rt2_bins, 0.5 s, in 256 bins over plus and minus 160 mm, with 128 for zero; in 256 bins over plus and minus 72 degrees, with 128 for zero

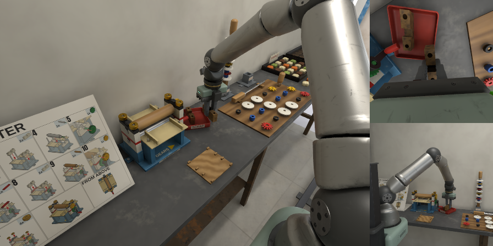R 538 -290 72, -1 0 -100, -32 -95 0, 19. Base. Camera 111 284 569, 55 -56 -62, -70 -72 2

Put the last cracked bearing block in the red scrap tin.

0 168 127 123 128 128 110 254 128 128 128
